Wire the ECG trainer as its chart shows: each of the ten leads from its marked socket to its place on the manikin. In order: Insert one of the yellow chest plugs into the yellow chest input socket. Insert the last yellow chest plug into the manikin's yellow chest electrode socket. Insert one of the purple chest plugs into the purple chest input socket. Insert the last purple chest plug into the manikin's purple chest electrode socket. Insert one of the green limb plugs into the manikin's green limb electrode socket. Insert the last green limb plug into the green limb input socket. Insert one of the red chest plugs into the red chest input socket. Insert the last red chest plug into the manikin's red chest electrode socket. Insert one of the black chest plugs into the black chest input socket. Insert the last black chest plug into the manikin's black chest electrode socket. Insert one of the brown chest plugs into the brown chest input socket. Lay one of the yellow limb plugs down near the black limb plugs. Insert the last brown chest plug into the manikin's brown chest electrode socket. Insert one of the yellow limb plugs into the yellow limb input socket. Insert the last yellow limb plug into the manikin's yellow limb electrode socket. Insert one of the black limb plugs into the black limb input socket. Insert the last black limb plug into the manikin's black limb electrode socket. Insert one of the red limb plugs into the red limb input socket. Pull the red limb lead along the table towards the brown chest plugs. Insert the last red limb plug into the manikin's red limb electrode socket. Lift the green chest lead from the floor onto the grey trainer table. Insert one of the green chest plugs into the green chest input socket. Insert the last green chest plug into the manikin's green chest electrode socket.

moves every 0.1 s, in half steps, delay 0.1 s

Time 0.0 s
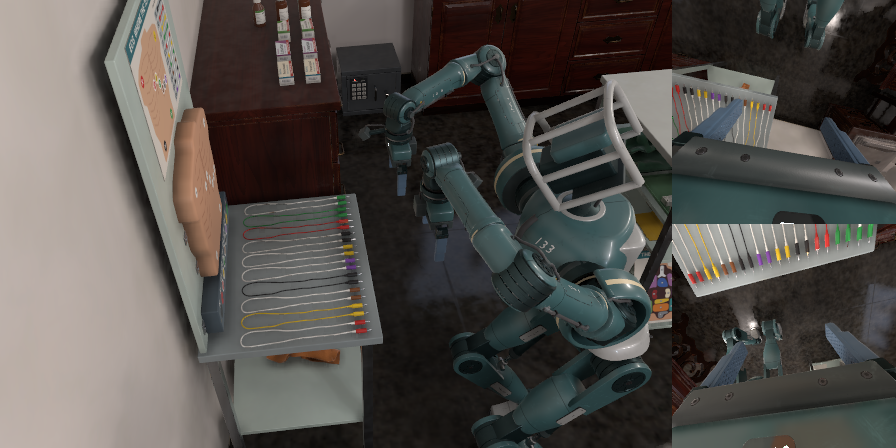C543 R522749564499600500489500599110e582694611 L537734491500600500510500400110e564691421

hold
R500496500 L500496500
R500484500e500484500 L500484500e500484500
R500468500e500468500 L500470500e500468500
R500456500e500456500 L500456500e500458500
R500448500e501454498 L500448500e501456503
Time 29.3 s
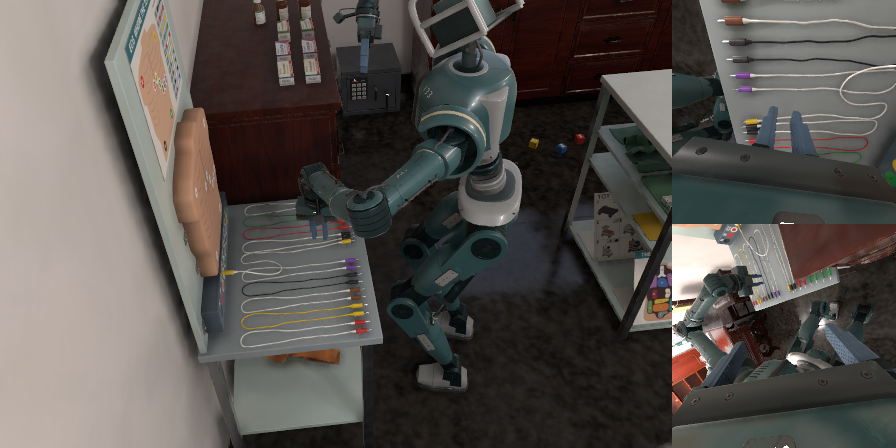C543 R503711644490580441502559580110e567667723 L472793559509600501400509497020e499715494

L527510540491410460521e459504538
L525512539484412461500e458504544
L523514538478412458500e459506547
L523518538472414457500e464518545
L522522538465416458500e464522549
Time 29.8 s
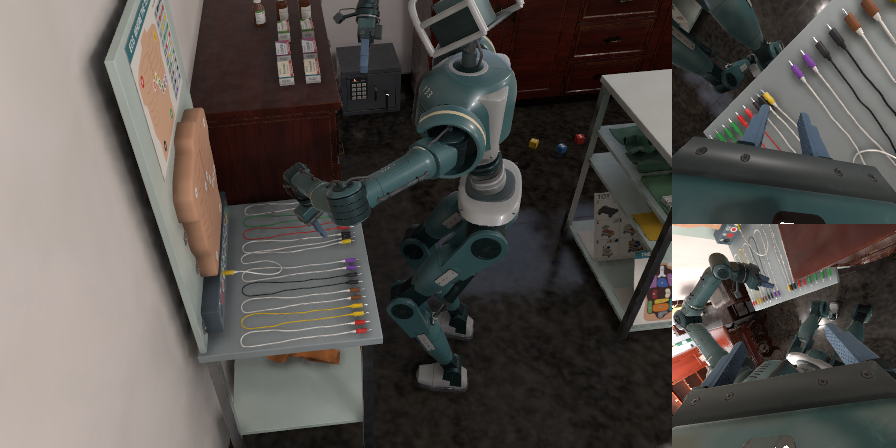C543 R503711644490580441502559580110e567667723 L479797570546589506450531419041e489717506

L521528535460422460500e464522554
L517534533456426458500
L516542526460438464500
L513548518465452471500
L509546509478470482500
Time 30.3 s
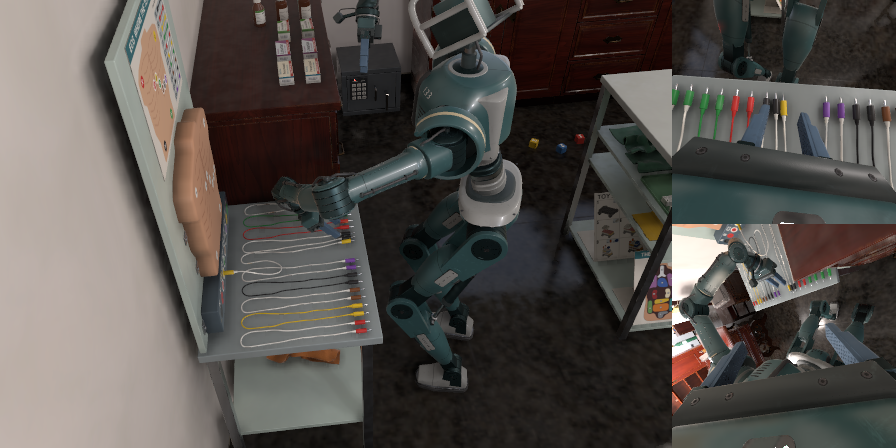C543 R503711644490580441502559580110e567668723 L484806577567574508506505400041e481725519

L504536504490486493500
L501522503
L500508500
hold
hold
L500500500502500501460
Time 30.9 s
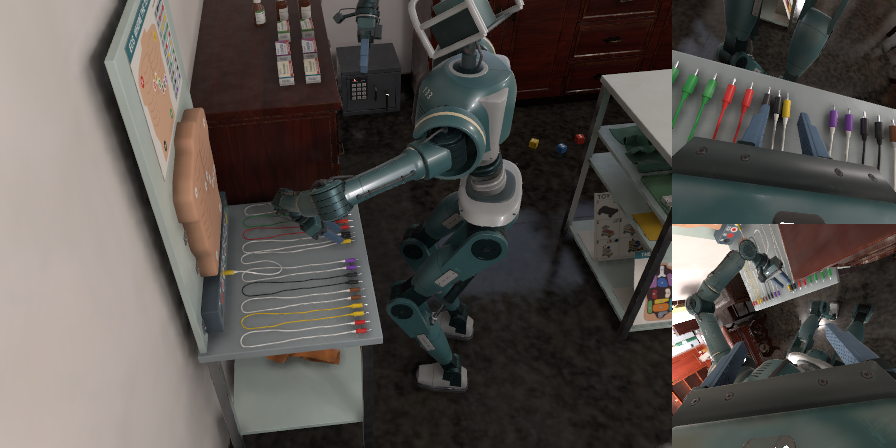C543 R503711644490580441502559580110e567668723 L484811578569572509512500401041e481729521

L504500504511500501500
L510500507521502502500
L517502511536502504500
L521502511544502506500
L520500510539500506500e526510461
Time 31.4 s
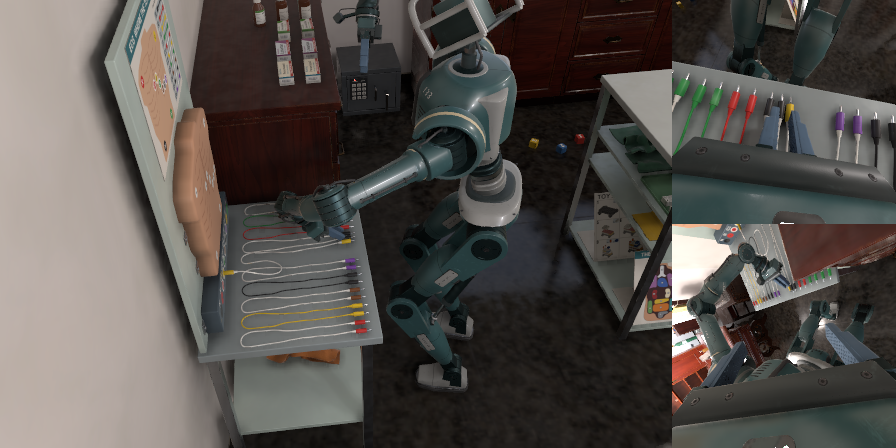C543 R503711644490580441502559580110e567668723 L487811579568570522511520403006e485731514

L513500509529500505500
L506506505514500503500
L502512501
L500512500
L501508498
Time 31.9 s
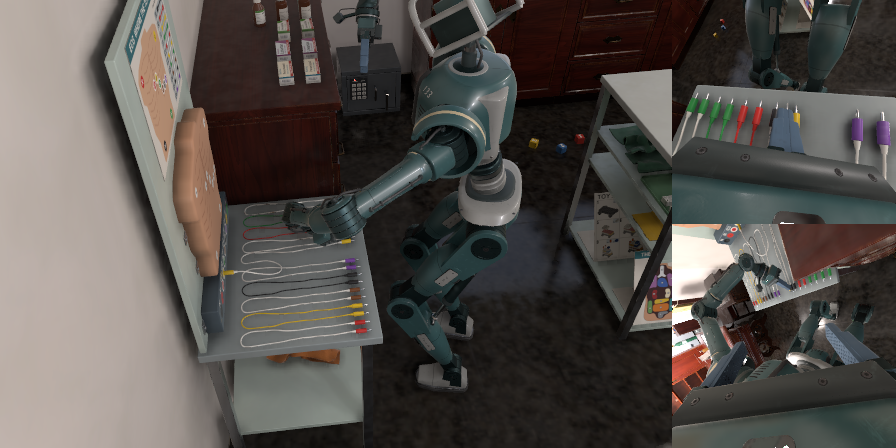C543 R503711644490580441502559580110e567667723 L489813581566567534510537408000e487733511

L500506496
L502506492
L502506487500500500500
L502506483
L503506481
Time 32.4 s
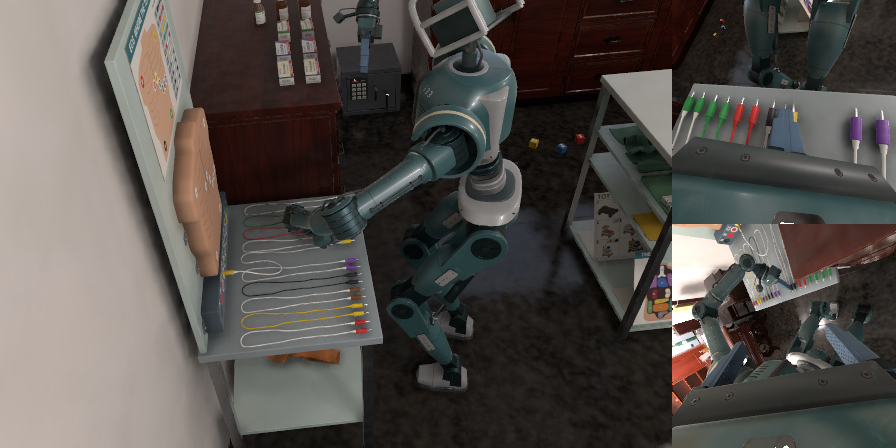C543 R503711644490580441502559580110e567667723 L489813580566567535510538408000e488733510

L502504483
L502494492
L500484500498500499540
L494484499487500498500
L487492494475500496500
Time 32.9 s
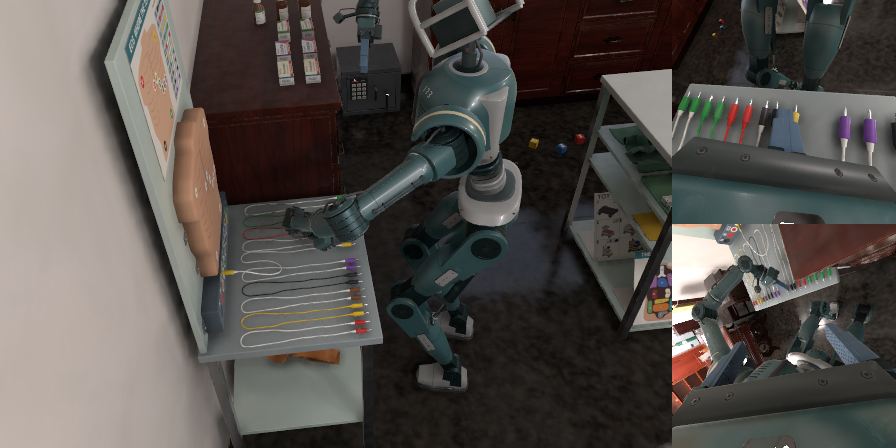C543 R503711644490580441502559580110e567667723 L489812577566568532511534406010e488732509

L481498488461500494500
L480498486453500495500e467482548
L484496488462500497500e472482542
L488498492475500496500
L496500496487500498500
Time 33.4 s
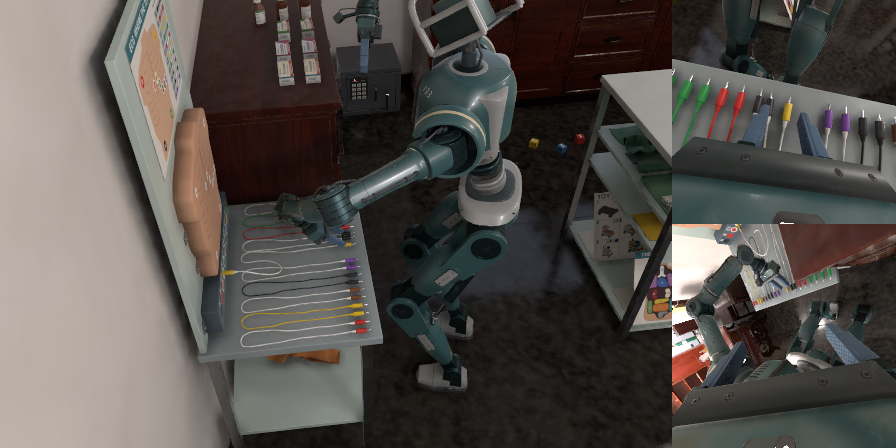C543 R503711644490580441502559580110e567667723 L485811574569572510511503401040e482728518

L498500499
hold
hold
L510502498500506500479
L519506498502510501500
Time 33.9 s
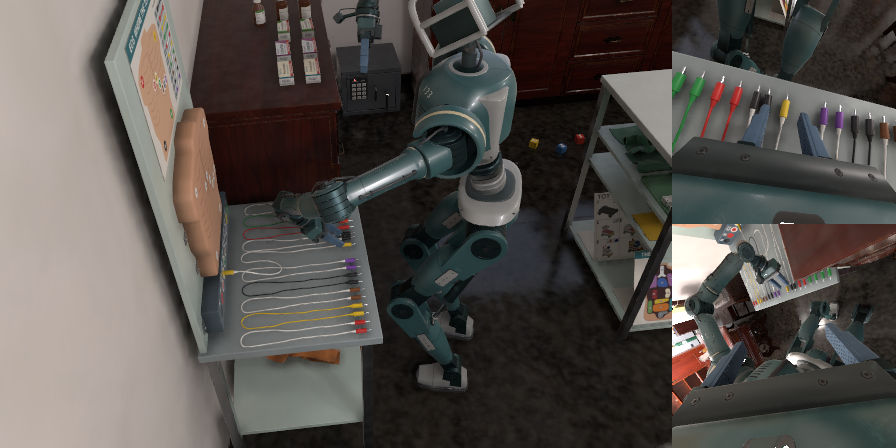C543 R503711644490580441502559580110e567667723 L485811574569572506510499400036e482728519

L517508497502510501500
L511510496500506500500
L510514498
L511518501
L509520500
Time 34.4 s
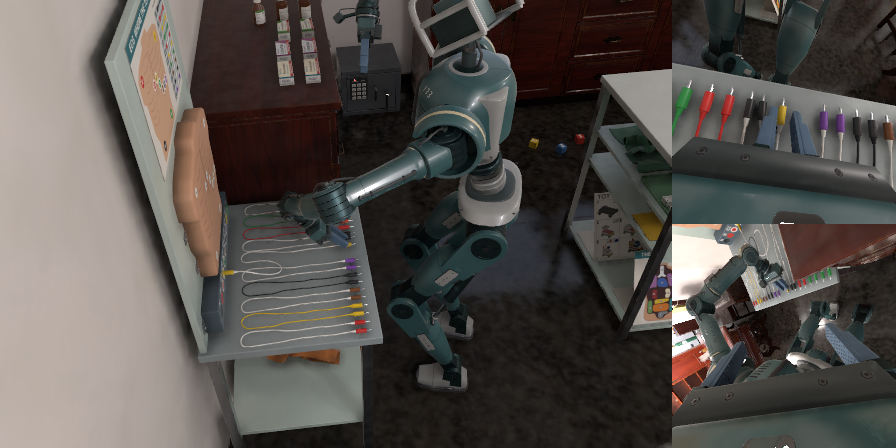C543 R503711644490580441502559580110e567667723 L489814573569572503505500400019e482730519

L503516499
L500510500
hold
hold
L500502500500502500481
hold
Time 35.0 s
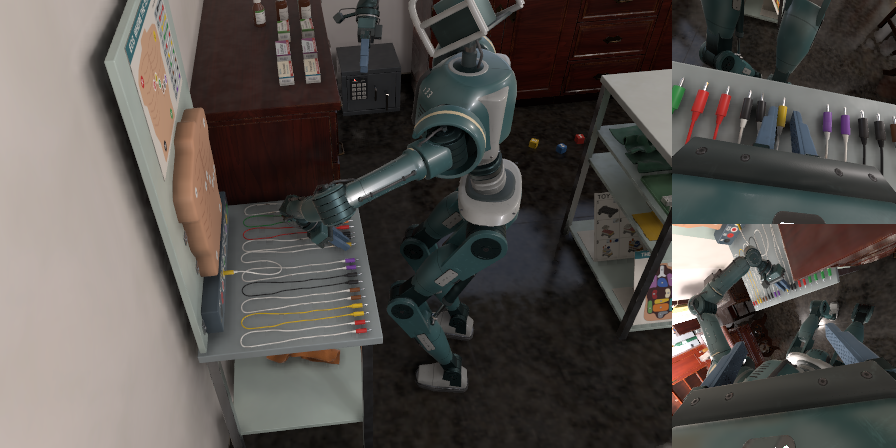C543 R503711644490580441502559580110e567667723 L489816573569572503505500400019e482731520

L499502502502500501500
hold
L499492502
L496472503
L488440501503502504500e503462481
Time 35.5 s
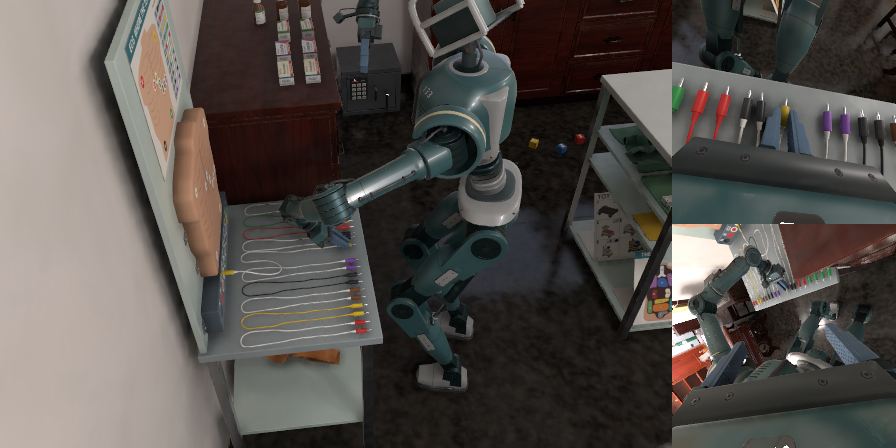C543 R503711644490580441502559580110e567667723 L489815573569572503504500400011e482730519

L477406497509510509500e504440473
L467388495519522516500
L462386492527534522500
L458390490530548529500
L457400488533558532500
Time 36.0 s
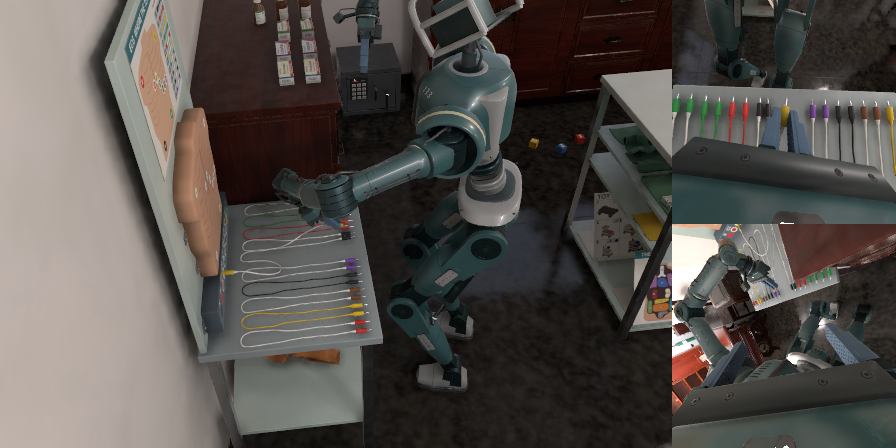C543 R503711644490580441502559580110e567667723 L480787571556583503479518404011e486715510

L459412488533564537500e524454470
L459422488531570537500
L462428488525576539500
L463434488522580540500
L463440488516582539500
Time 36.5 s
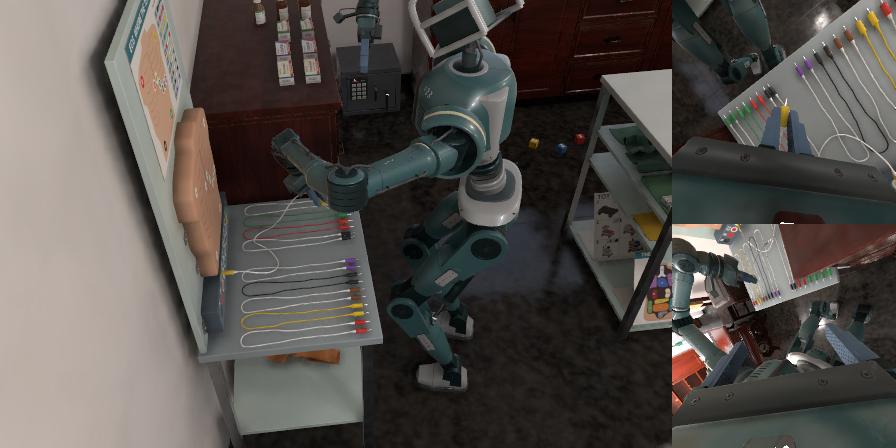C543 R503711644490580441502559580110e567667723 L470768569529596500425523439011e492706503

L463444488510584538500e521476481
L465446489504586538500
L465448489498586539500
L465450489491588540500
L465454489485586539500
